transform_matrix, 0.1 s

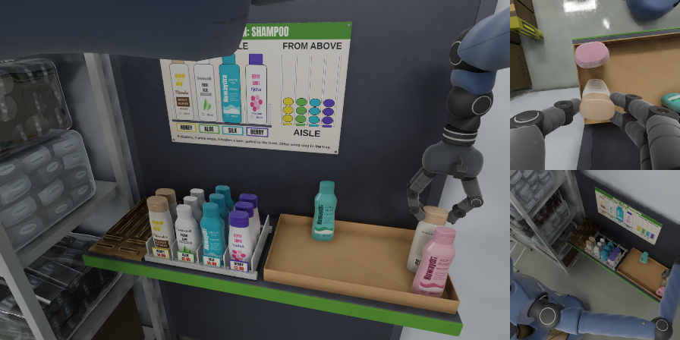R 744 -677 185, -1 0 -100, 17 99 0, 41, tips 0 -31 176, 15 32 178, -15 31 177. Base. Camera 59 -416 605, 87 23 -45, 24 -97 -2
matrix: -0.985 0.171 -0.009 0.744 0.171 0.985 0.001 -0.677 0.009 -0.001 -1.000 0.185; gripper: 0.041; thumb: 0.000 -0.031 0.176; index: 0.015 0.032 0.178; middle: -0.015 0.031 0.177
base: 0.000 0.000 0.000

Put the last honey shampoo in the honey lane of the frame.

matrix: -0.985 0.171 -0.010 0.744 0.171 0.985 0.001 -0.677 0.010 -0.001 -1.000 0.199; gripper: 0.026; thumb: 0.000 -0.003 0.165; index: 0.015 0.007 0.170; middle: -0.015 0.008 0.170
